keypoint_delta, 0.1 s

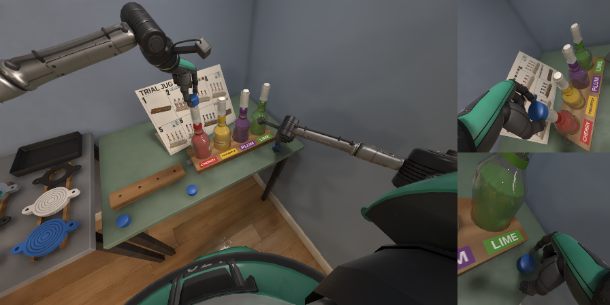R 247 542 494, 0 100 0, 50 0 87, 47, tips 15 4 124, 15 90 125, 6 43 74, -10 40 66, -22 39 60. L -116 271 445, 0 100 1, -19 1 -98, 21, tips 18 -21 124, 17 -69 125, 7 -45 63, -10 -43 56, -22 -42 51. Base. Head -14 48. Camera 573, 1 78 63, 100 -1 0

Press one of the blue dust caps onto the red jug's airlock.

R500500500t500500500i500501500m500500500r500500499l500500500 L499500500504500516498500486t502473492i501526490m500500500r500500500l501501501 B500500500 E500500
